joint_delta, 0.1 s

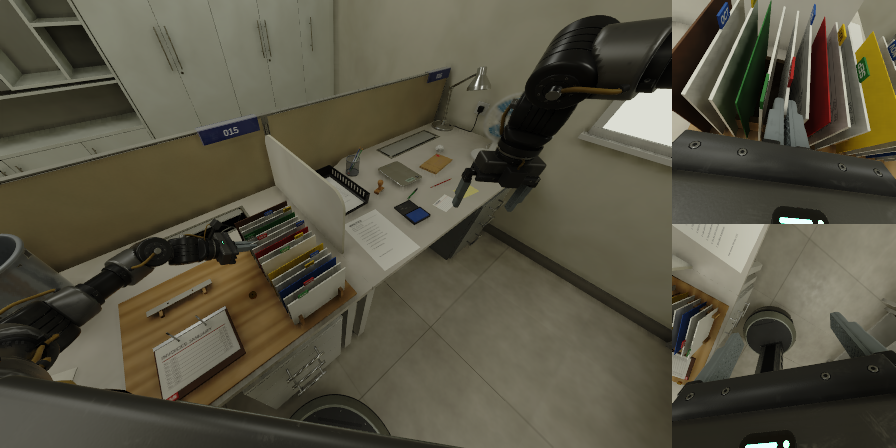R joints 125 28 -126 90 -72 31 147, 569 -285 428, 0 0 -100, 0 -100 0, 110. L joints 23 54 -34 84 -36 9 43, 584 365 147, 59 -61 -53, -72 -70 0, 4. Torso joints 829. Base. Camera 130 10 776, 69 8 -72, 12 -99 0

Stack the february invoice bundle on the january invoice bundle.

R501501501503500499502500 L479533519534501508521496 B500500500
